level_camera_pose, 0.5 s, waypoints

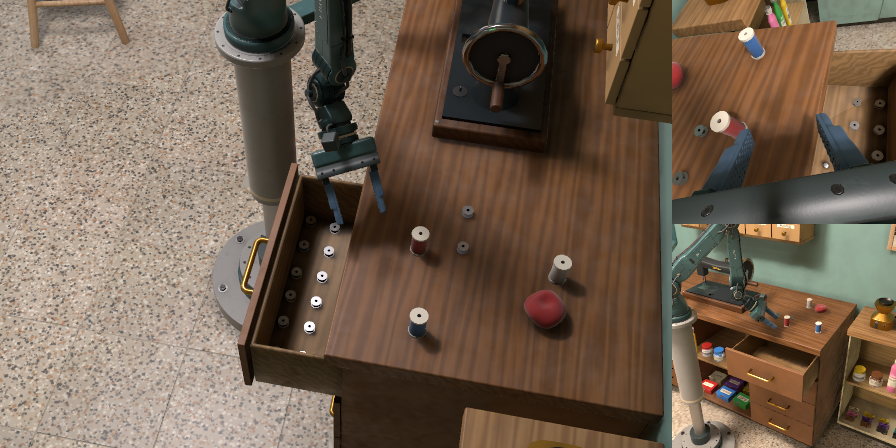R 41 1232 925, 27 66 -70, -96 15 -22, 66. Camera 2087, 0 81 59, 100 0 0
R510808481527566430404515478066

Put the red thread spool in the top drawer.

R534807481525563427405500468066
